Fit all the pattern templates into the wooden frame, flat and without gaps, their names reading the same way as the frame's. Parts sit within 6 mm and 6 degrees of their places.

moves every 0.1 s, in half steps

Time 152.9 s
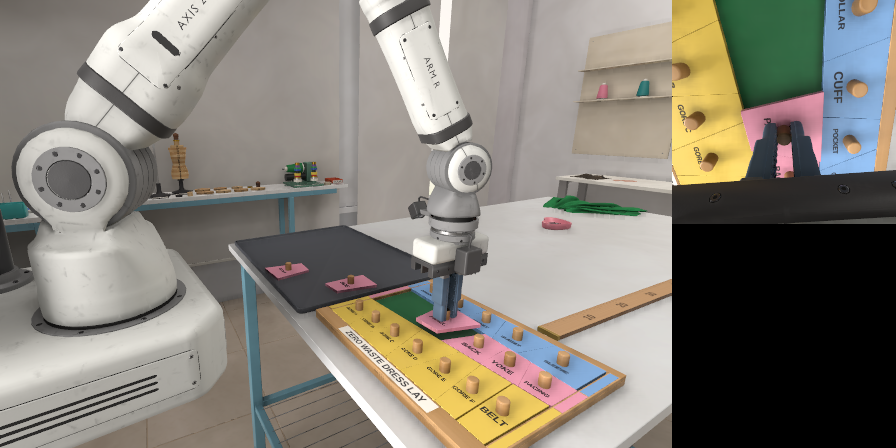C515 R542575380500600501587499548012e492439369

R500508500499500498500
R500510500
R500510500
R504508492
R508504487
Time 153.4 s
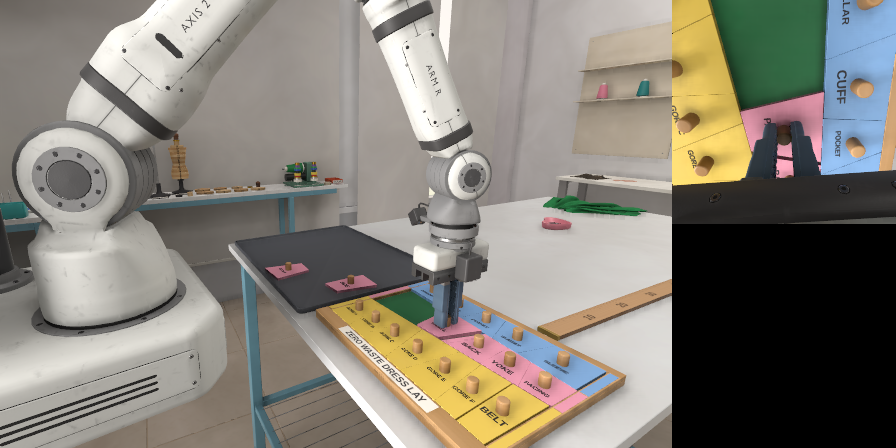C515 R543577379501600500587499549012e494440369

R505502489
R501504497
hold
hold
R500502500500500500518
hold
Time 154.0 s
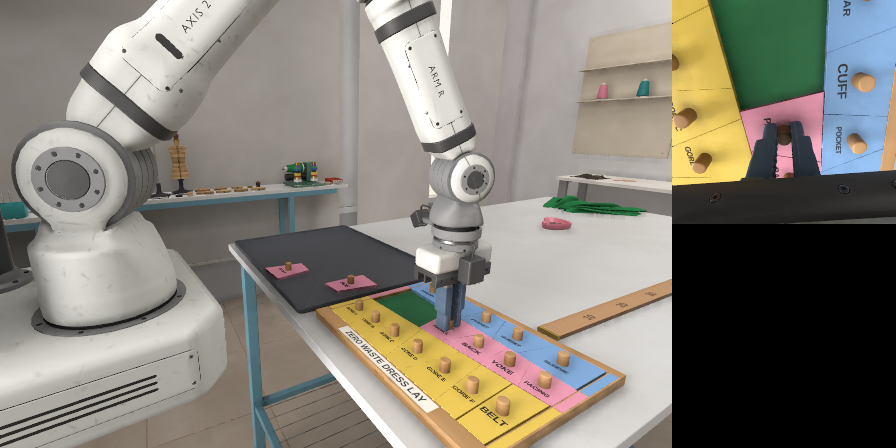C515 R543578379501600500587499549012e495441368

hold
R500500500
hold
hold
hold
hold
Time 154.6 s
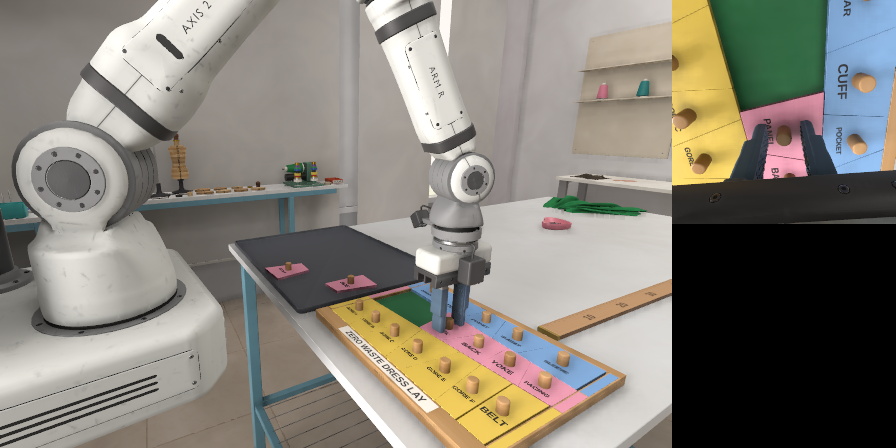C515 R543578379501600500587499549030e495441368

R500490500
R498478501
R488464511
R471458524
R449464546
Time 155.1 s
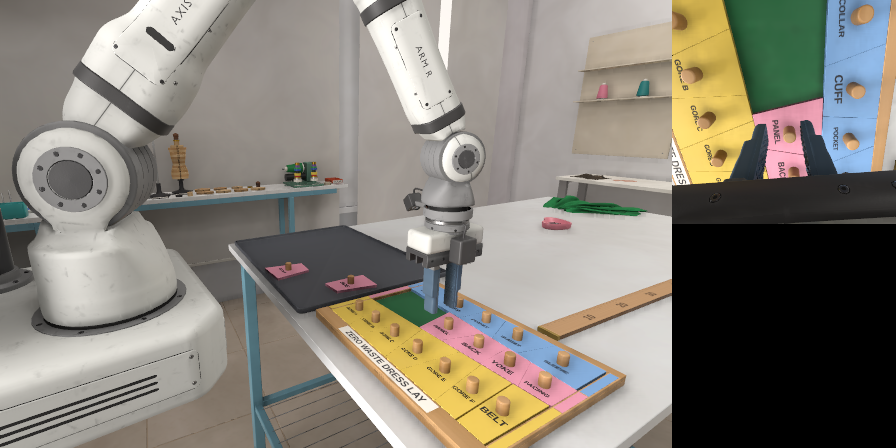C515 R539570382501600500587499548030e489436369

R430478564
R419490573
R417496574501500502500
R417500574
R417500574
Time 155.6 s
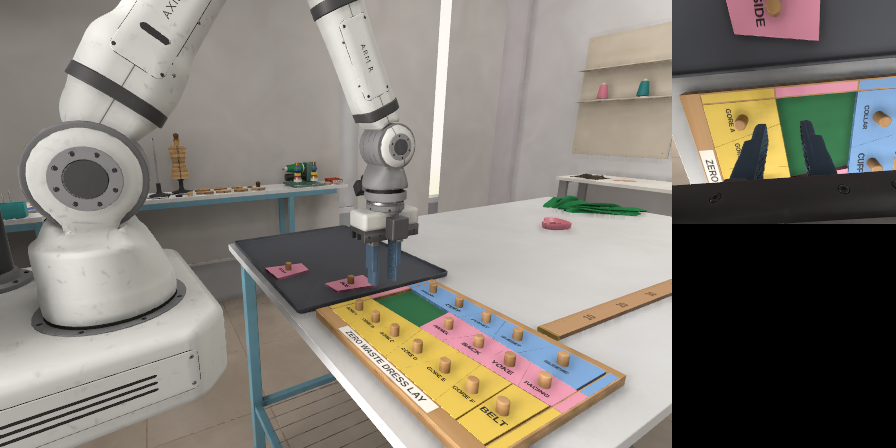C515 R517568402501600500587499549030e477430378

R416500576
R416500576
R417500574
R417500574
R416500576
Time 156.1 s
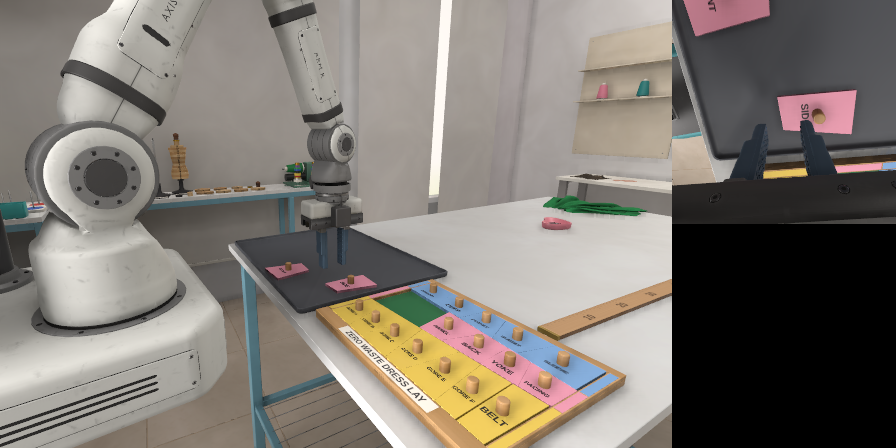C515 R495568422501600501587499549030e465428389

R417500577
R419500576
R421504572
R433514562
R448522549
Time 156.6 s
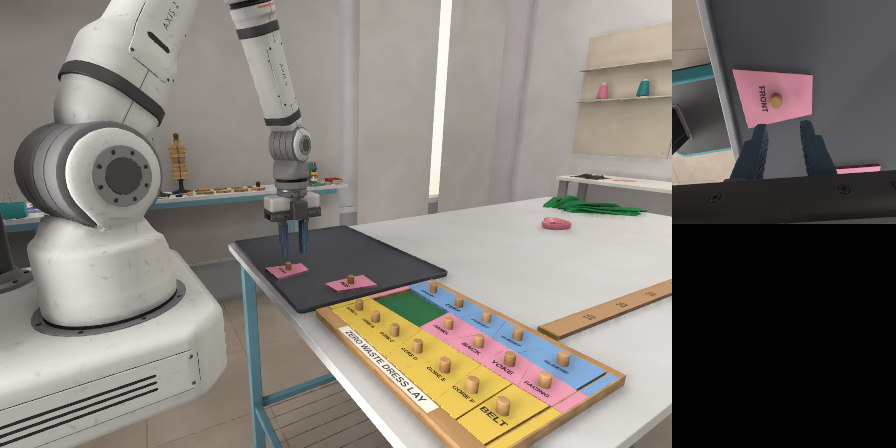C515 R476570439501600501587499549030e454430400

R471524529
R486520512501500502500
R495510503
hold
hold
R502500499
